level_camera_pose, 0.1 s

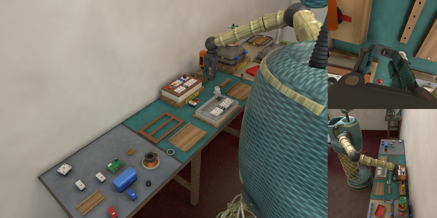R 264 837 1441, -1 100 1, 71 1 -70, 45. Camera 933, -3 61 79, 100 6 0
R566709610499600501571501430045

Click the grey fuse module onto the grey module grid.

R565696607500600501571501430035
